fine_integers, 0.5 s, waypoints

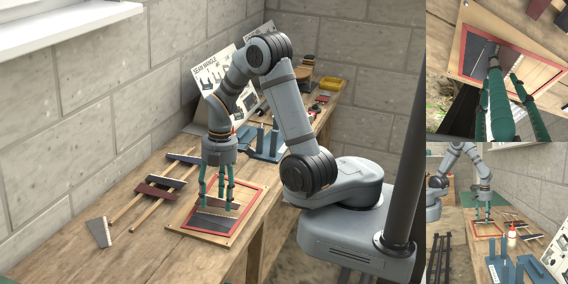R 425 15 52, -3 6 -100, 94 -34 -5, 68. Base. Camera -41 1135 855, 36 -82 -45, -91 -41 3
42503,1456,5170,-25213,-17659,-86,6760,0,0,0

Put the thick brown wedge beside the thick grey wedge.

42078,2091,4198,-25127,-17571,7,6191,-1,-2,0
